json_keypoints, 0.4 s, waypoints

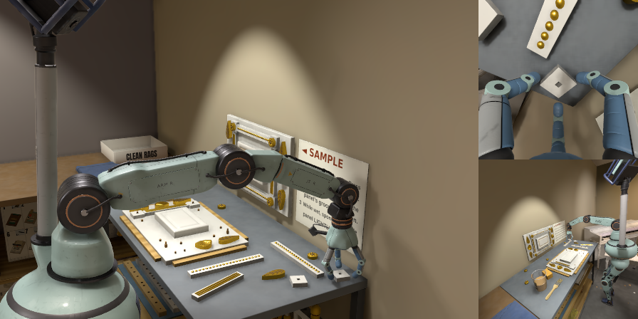R 701 -123 25, 7 -1 -100, 100 4 7, 64, tips 0 -40 147, 34 20 146, -35 20 146. Base. Camera -225 -1157 755, 46 84 -27, 88 -48 1
{"arm": {"points": [692.4, -121.1, 145.0, 658.8, -124.4, 22.4, 742.4, -121.0, 28.1], "thumb": [0.0, -40.1, 146.8], "index": [34.5, 19.8, 146.3], "middle": [-34.6, 20.1, 146.3]}, "base": [0.0, 0.0, 0.000]}

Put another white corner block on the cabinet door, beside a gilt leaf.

{"arm": {"points": [692.3, -121.1, 137.2, 658.9, -124.4, 14.6, 742.6, -121.0, 20.4], "thumb": [0.0, -40.4, 146.8], "index": [34.7, 19.8, 146.4], "middle": [-35.2, 19.6, 146.2]}}
